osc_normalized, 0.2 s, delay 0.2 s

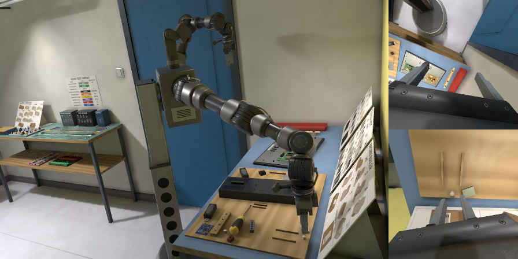R 327 -822 64, 0 1 -100, 37 93 1, 33. L 431 289 509, 0 0 -100, 44 90 0, 110. Base. Camera -96 -1688 738, 11 95 -30, 98 -16 -15

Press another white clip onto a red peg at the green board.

[-0.002, 0.000, -0.004, 0.000, 0.000, 0.000, 0.40, 0.000, 0.000, 0.000, 0.000, 0.000, 0.000, -1.00, 0.000, 0.000, 0.000]
